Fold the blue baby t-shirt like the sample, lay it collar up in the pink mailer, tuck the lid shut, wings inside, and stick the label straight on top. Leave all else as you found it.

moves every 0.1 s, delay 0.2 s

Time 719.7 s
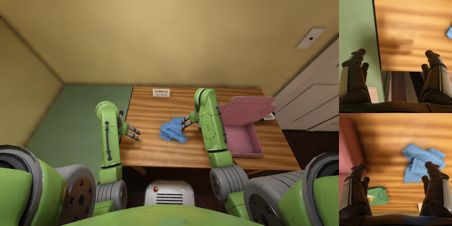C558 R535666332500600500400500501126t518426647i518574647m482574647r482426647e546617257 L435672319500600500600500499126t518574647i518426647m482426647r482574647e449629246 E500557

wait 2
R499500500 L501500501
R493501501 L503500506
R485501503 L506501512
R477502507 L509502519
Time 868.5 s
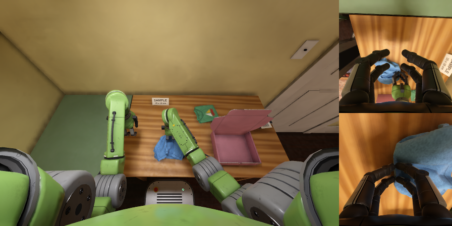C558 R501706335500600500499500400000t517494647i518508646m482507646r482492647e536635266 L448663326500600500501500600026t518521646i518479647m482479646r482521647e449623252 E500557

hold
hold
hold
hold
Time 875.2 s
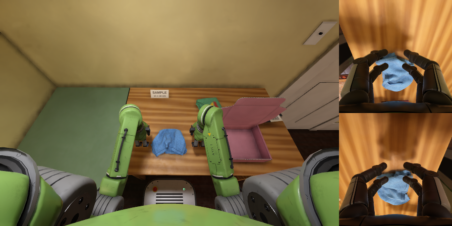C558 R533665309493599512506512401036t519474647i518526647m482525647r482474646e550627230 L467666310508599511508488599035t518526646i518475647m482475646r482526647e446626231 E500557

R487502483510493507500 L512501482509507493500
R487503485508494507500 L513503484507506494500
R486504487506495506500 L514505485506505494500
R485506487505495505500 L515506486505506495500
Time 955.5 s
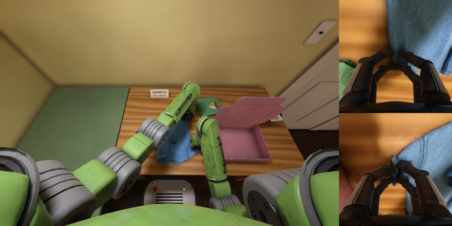C558 R539686309500600500400500501000t518493647i518508646m482505647r482491647e548643235 L527686359500600498400500501025t519521646i518480646m482481646r482519646e485611297 E500557

L502499498499500500500m500499500
L502499499i500504499m500505499r500495499
L502499499t500495499i500509498m500511498r500490498
L502499499i500509498r500490498
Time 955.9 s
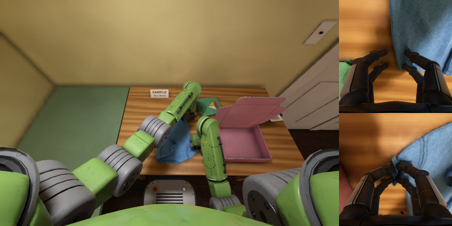C558 R539686309500600500400500501000t518493647i518508646m482505647r482491647e548643235 L528685359500600496400500501035t519525646i518474646m482475647r482524647e486610298 E500557

L502499499t500501500i500498501m500496501r500504501
L501500499
hold
L500500499
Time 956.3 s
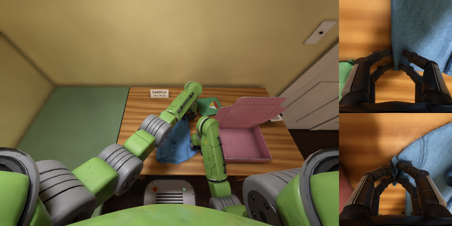C558 R539686309500600500400500501000t518493647i518508646m482505647r482491647e548643235 L529685359500600496400500501030t519524646i518478646m482479646r482521646e486609298 E500557

Lr500502500
hold
hold
hold
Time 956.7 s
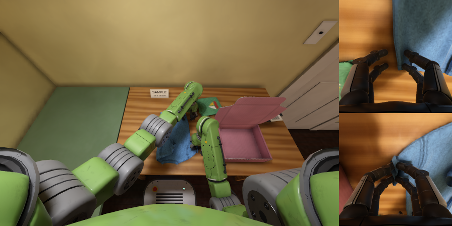C558 R539686309500600500400500501000t518493647i518508646m482505647r482491647e548643235 L530685359500600496400500501034t519525646i518476647m482475647r482525647e487609299 E500557

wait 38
L497498499
L496497499
L495498499
L495500500
L496503499
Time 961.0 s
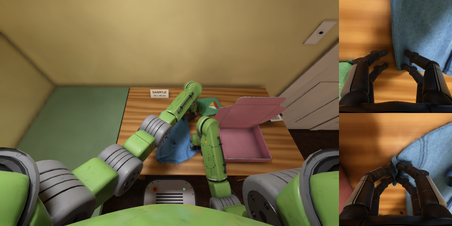C558 R539686309500600500400500501000t518493647i518508646m482505647r482491647e548643235 L528685359500600496400500501034t519525646i518475647m482475647r482525647e486610298 E500557

L498503499
L499502499
hold
hold
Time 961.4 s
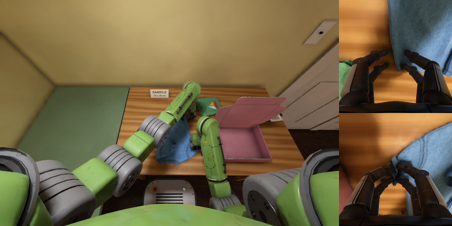C558 R539686309500600500400500501000t518493647i518508646m482505647r482491647e548643235 L528686359500600496400500501034t519525646i518475647m482475647r482524646e485610298 E500557

L498501499i500501500m500501500r500500501
L497501499t500496500i500505500m500505500r500496500
L496501499r500496500
L495501499t500496500i500505500m500505500r500496500
L496500499t500496500i500505500m500505500r500496500
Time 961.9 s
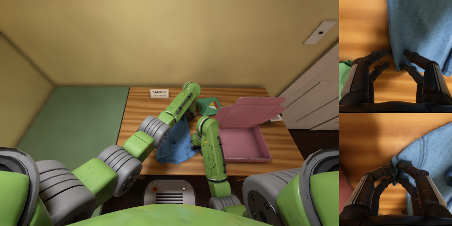C558 R539686309500600500400500501000t518493647i518508646m482505647r482491647e548643235 L527686359500600497400500501026t519522646i518479647m482479647r482521646e485611298 E500557

L496500499t500496501i500505500m500505500r500496501
L496501499t500496501i500505500m500505500r500497501
L496500499t500496500i500505500m500505500r500497501
L496500499t500494500i500505500m500505500r500496501
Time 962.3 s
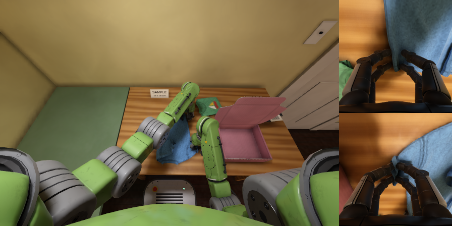C558 R539686309500600500400500501000t518493647i518508646m482505647r482491647e548643235 L526686359500600497400500501017t519517647i518484647m482484647r482516646e484612297 E500557

L496501499t500494500i500505500m500506500r500496500
L496501499t500495500i500505500m500506500r500496500
L496501499t500494500i500505500m500506500r500496501
Lt500494500i500506500m500506500r500496501
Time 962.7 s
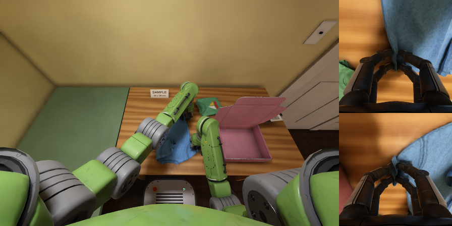C558 R539686309500600500400500501000t518493647i518508646m482505647r482491647e548643235 L524686359500600496400500501005t519511647i518490647m482490647r482510646e483612297 E500557

Lt500494500i500506500m500507500r500496501
L499501499t500493499i500507499m500508499r500495500
Lt500492499i500509499r500494500
Lt500496499i500506498m500506498r500497499
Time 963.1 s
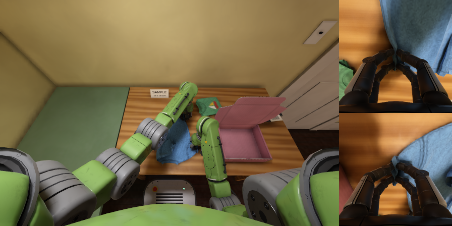C558 R539686310500600500400500501000t518493647i518508646m482505647r482491647e548643236 L524686359500600497400500501001t519508648i518491649m482492649r482509648e483612297 E500557

Lt499485493i500522489m500522489r500481491
Lt499474484i500537476m500537476r500466479
Lt500467478i500546466m500546466r500457469
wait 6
R499500499
R499495499 L499500499500500499500
R498489499500500501500 L498497498501500498500
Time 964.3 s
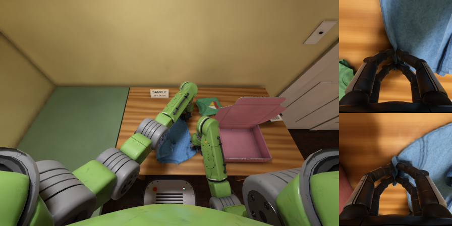C558 R539686309500600500400500501000t518493647i518508646m482505647r482491647e548643236 L524686359500600497400500501000t519506648i518491649m482494648r482508647e483612297 E500557

R495482499500500502500 L497493498502500497500
R492478499500500502500 L496490498503500496500
R488478499500500503500 L496490499502500495500
R485480499500500503500 L494491499501500495500
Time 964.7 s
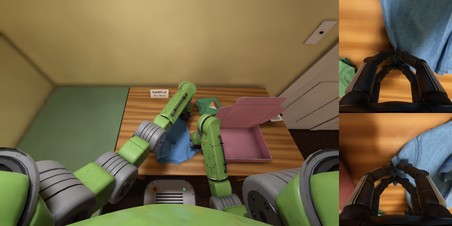C558 R537678309497600500400497501000t518493647i518508646m482505647r482491647e548641236 L523683359505600500400505501000t519506648i518491649m482494648r482508647e480615293 E500557

R482484499500500503500 L493493499500500495500
R479486500 L493495499500501496500
R478489499500500502500 L493495500500500496500
R477491499500500503500 L492496500500500496500
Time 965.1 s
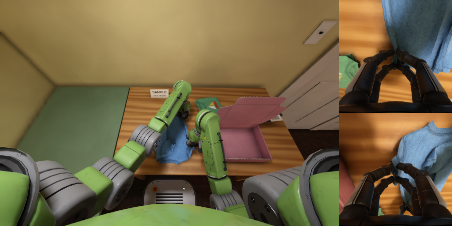C558 R530672309494600501400494501000t518493647i518508646m482505647r482491647e548638239 L521680359511599500401511501000t519506648i518491649m482494648r482508647e476617291 E500557

R476494499500500503500 L492497499500500496500
R475497499500500503500 L491498498500500496500
R475500499500500503500 L491499499500500495500
R475502499500500503500 L491501499500500495500
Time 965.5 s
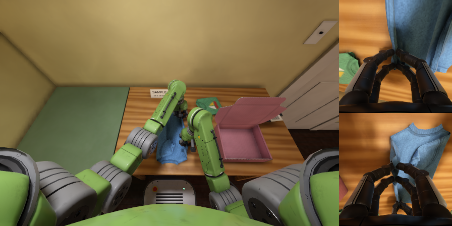C558 R519669309490599500401490501000t518493647i518508646m482505647r482491647e548638242 L518679359517598500402517501000t519506648i518491649m482494649r482508647e472619290 E500557

R475505499500500504500 L492501500500500496500
R477507499500500504500 L493501499500500496500
R479511500500500503500 L493502499500500495500
R481514500500500503500 L493504499500500495500
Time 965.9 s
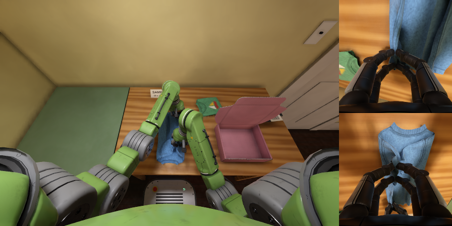C558 R509671309485599500401485501000t518493647i518508646m482505647r482491647e547641245 L515679359524597500403524501000t519506648i518491649m482493649r482507647e469621288 E500557

R484517499500500504500 L494506499500500495500
R489519499500500504500 L495506499500500495500
R493517499500500503500 L498505499500500496500
R496513499501500502500 L499503500500500497500
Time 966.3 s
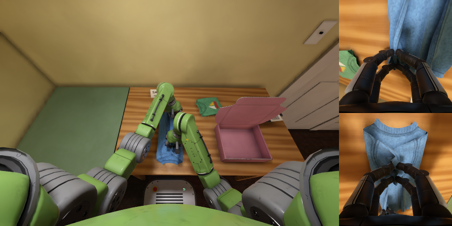C558 R502679310481598500402481501000t518493647i518508646m482505647r482491647e546645245 L512682359531595500405531501000t519506648i518491649m482493649r482507647e465623287 E500557

R499507499 L499502499500500498500
hold
hold
hold
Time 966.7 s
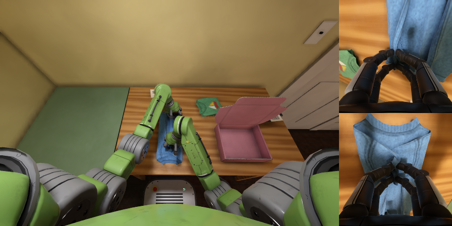C558 R501683310479598501402479501000t518493647i518508646m482505647r482491647e547646244 L512683359534594500406534501000t519506648i518491649m482493649r482507647e464624286 E500557

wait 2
R500500499500500501500t501525484i500466478m500466476r500536476
Rt501508493i500485491m500486490r500516490 L498499499
Rt501490499i500508499m500510499r500494498
R499500499t501484500i500515501m500517500r500486500 L498500499
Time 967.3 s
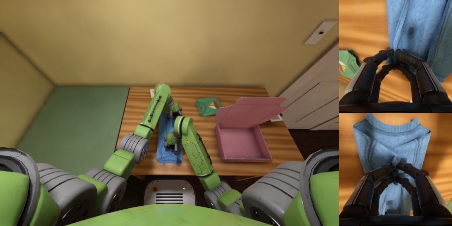C558 R501683310478598501402478501000t518493647i518508646m482506647r482491647e547646244 L512683359534594500406534501000t519506648i518491649m482493649r482507647e464624286 E500557

R499500499500500501500t500483501i500518502m500519501r500484501 L498500499
Rt500490501i500512502m500514501r500488501 L498499499
R500500499t500497500i500505500m500505500r500495500 L498499500
R499500499t500501500i500501500r500499500 L497500499
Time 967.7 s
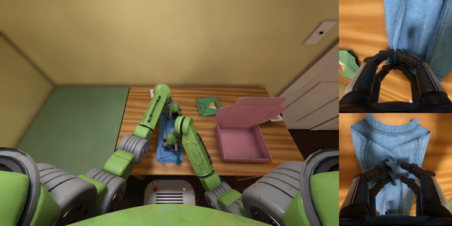C558 R501683310478597500403478501031t518476647i518523647m482524646r482477647e547646244 L511683359534594500406534501000t519506648i518491649m482493649r482507647e464624286 E500557

R499500499500500501500i500499500m500499500
Rr500501500 L498499499
Rt500505498i500493498m500494498r500507498 L498499500
R499500499500500501500i500492498m500493498r500508498 L498500499
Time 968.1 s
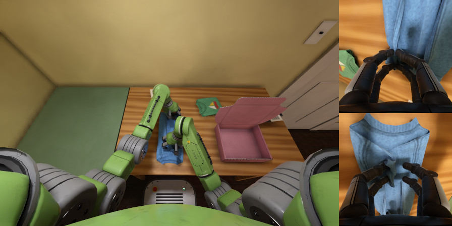C558 R500683309477597500403477501030t518477647i518523647m482524646r482477647e547646244 L510683359534594500406534501000t519506648i518491649m482493649r482507647e464624286 E500557

Rt500504499i500494499m500495499r500506499 L498500499
Rt500501500i500499500m500499500r500501500 L498499499
Rt500500501m500501501 L498499499
hold
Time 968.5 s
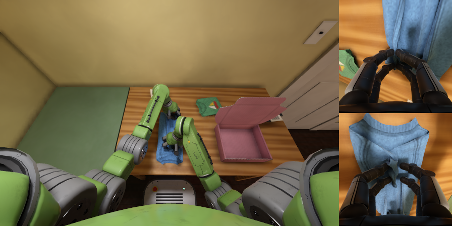C558 R500683309476597500403476501019t518481645i518517645m482518645r482483645e547646243 L509683359534594500406534501000t519506648i518491649m482493649r482507647e463624286 E500557

Rt500499501i500502501m500501501r500498501
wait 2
R495500500500500502500
R491500499500500503500
R489498499500500504500
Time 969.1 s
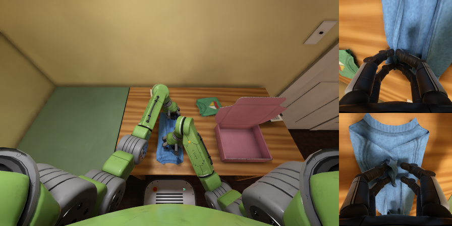C558 R500683310476597500403476501022t518480646i518519646m482520646r482481646e547646244 L509683359534594500406534501000t519506648i518491649m482493649r482507647e463624286 E500557

R490497499500500504500
R493495499500500503500
R496494499501500502500m500501500
R499492500
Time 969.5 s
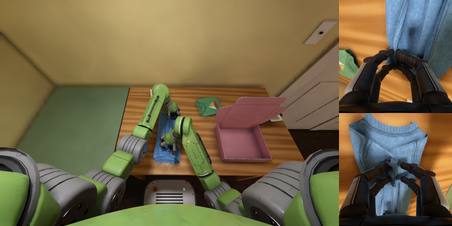C558 R495682310470595500405470501022t518480646i518519646m482520646r482481646e547646244 L509683359534594500406534501000t519506648i518491649m482493649r482507647e463624286 E500557

R500490500
R500488500
R500488499t500497500i500504500m500502500r500496500
R501493499m500503500
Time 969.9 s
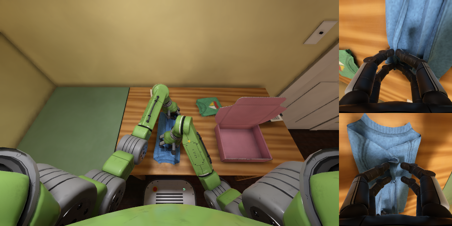C558 R495678310469595501405469501022t518480646i518519646m482520646r482481646e546646245 L509683359534594500406534501000t519506648i518491649m482493649r482507647e463624286 E500557

hold
hold
hold
R504498501500500499500 Li500545467m500544467r500459470
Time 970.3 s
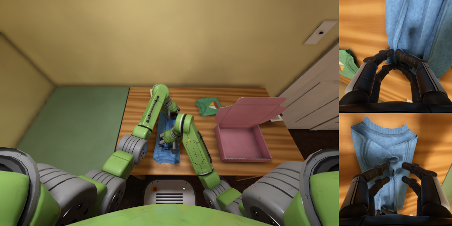C558 R495676310469595501405469501029t518477646i518522646m482523646r482477646e546646245 L509683359534594500406534501000t519506648i518491649m482493649r482507647e463624286 E500557

R510496502500500498500 L501499499500500501500t499478486i500534478m500533478r500470480
R516494504500500496500 L501499499500500502500t499499495i500509492m500507492r500494494
R521493505500500495500 L502499499500500503500t500514498i500490497m500487497r500512499
R522493506500500494500 L501499499500500503500t500516499i500486498m500484498r500515500
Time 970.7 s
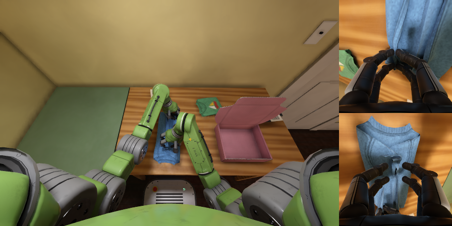C558 R500675311472596501404472501029t518477646i518523646m482523646r482477646e546645246 L509683359533595500405533501000t519507647i518491648m482493648r482508647e464624286 E500557

R522494507500500494500 L501499499501500503500t500516500i500483500m500482500r500518501
R522494507500498494500 L501498500501500503500t500507501i500491501m500491501r500509501
R522495507500495493500 L501498499500500503500t500500501i500497501m500498501r500502501
R522496508501491493500 L501499499500500503500i500501501
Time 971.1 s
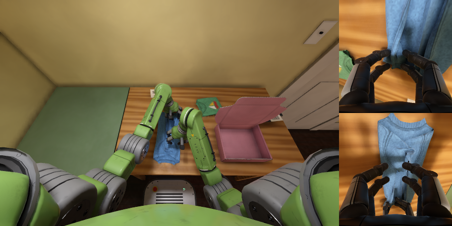C558 R510672314480598500402480500029t518477646i518523646m482523646r482477646e546643248 L510683359528596500404528501031t519524646i518477646m482477646r482523646e465623286 E500557

R522497508502487493500 L501499500500500504500t500498500
R522497509502485494500 L501499499500500504500r500499500
R521497510501485494500 L501499499500500504500
R521497510501485493500 L501499499500500503500
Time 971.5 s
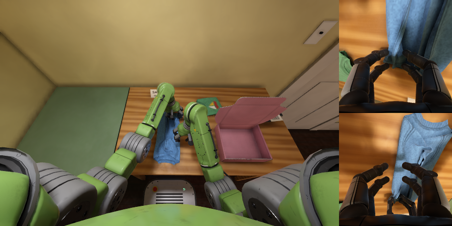C558 R521671318490600499403490480029t518477646i518523646m482523646r482477646e546638250 L510683359522597500403522501028t519522647i518478647m482478647r482522647e467622287 E500557

R520497510502486493500 L501498499500500503500
R517498508502489495500 L500499499500500503500
R512499505501492496500 L500499499500500502500
R506499502501495498500
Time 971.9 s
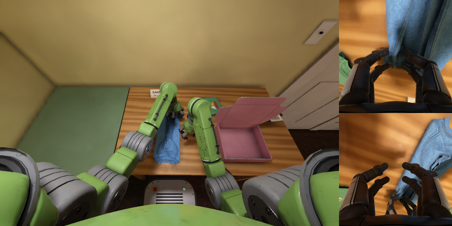C558 R529670323498600500408498461029t518477646i518523646m482523646r482477646e545634252 L510683359518598500402518501028t519522647i518478647m482478647r482522647e468621288 E500557

hold
hold
Re500481496
Re501480496
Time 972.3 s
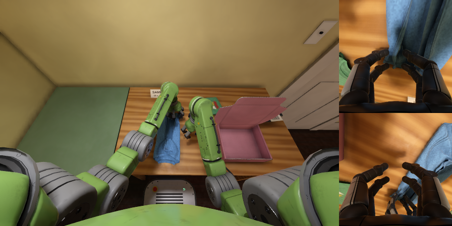C558 R530670323499600500409500459029t518477646i518523646m482523646r482477646e546634252 L511683359518598500402518501028t519522647i518478647m482478647r482522647e468621288 E500557

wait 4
R499499499
hold
hold
hold
L500499499500500504500
L500499499500500507500
L500498499501500511500
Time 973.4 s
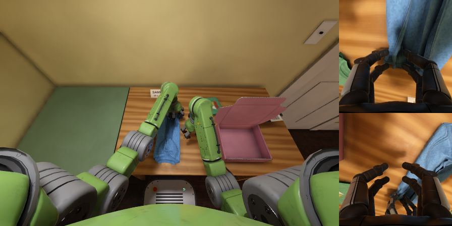C558 R530670323500600500409500459029t518477646i518523646m482523646r482477646e546634252 L511683359515599500401515501028t519522647i518478647m482478647r482522647e469621289 E500557

L501498499500500514500
L501498499500500516500
L500498499500500515500
L497499499500500511500
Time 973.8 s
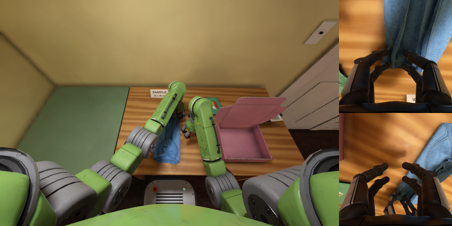C558 R530670323500600500409500459029t518477646i518523646m482523646r482477646e545634252 L510682359493600500400493501028t519522647i518478647m482478647r482522647e475617291 E500557

L493499499501500507500
L488499498501500504500
L486499499500500503500
L485499499
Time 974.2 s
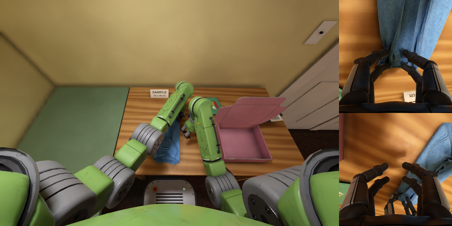C558 R530670323499600500409500459029t518477646i518523646m482523646r482477646e545634252 L507682359484599501401484501028t519522647i518478647m482478647r482522647e478615292 E500557

L486499499
L487499499500500499500
L489498499
L491495499501500497500
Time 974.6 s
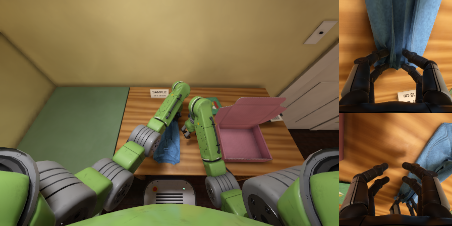C558 R530670323499600500409500459029t518477646i518523646m482523646r482477646e545634252 L501682359483599500401483501028t519522647i518478647m482478647r482522647e475617291 E500557

L491492499500500496500
L493488500500500495500
L495487500500500495500
L496489499500500496500
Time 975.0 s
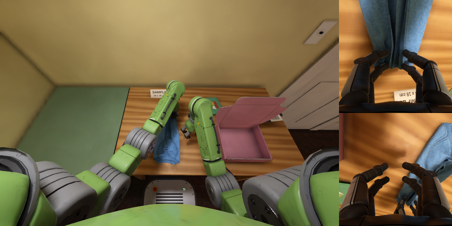C558 R530670323499600500409500459029t518477646i518523646m482523646r482477646e546634252 L498678359489599501401489501028t519522647i518478647m482478647r482522647e471618289 E500557

L497490499500500497500
L499494499
hold
hold
